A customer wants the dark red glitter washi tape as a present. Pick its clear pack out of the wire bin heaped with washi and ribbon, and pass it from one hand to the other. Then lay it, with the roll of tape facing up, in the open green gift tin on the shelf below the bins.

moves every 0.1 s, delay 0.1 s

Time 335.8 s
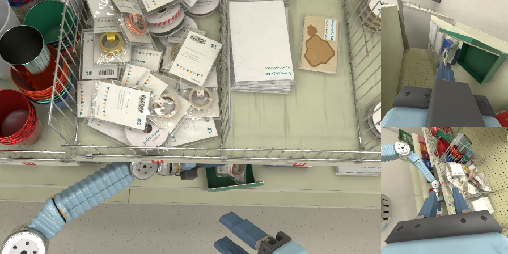C571 R514664263435549558515433573040e520674166 L524762314591541511460591495002e409732257

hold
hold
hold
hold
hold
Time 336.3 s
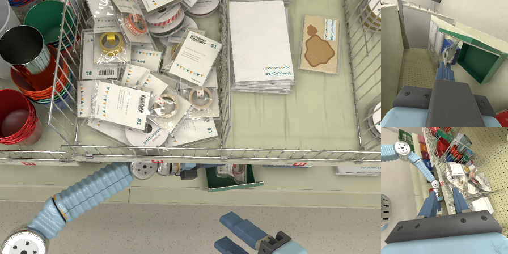C571 R514664263435549558515433573040e520674166 L524762314591541511460591495002e409732257

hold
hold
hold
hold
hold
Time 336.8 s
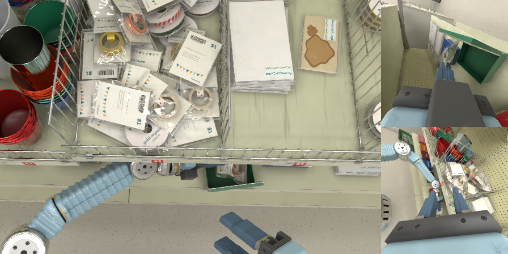C571 R514664263435549558515433573040e520674166 L524762314591541511460591495002e409732257

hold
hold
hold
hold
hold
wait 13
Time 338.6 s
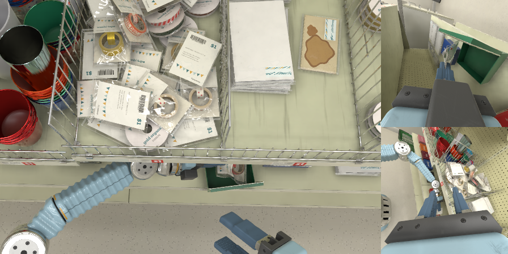C571 R514664263435549558515433573040e520674166 L524762314591541511460591495002e409732257

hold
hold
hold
L501503499502497501500
L501507499504494501500
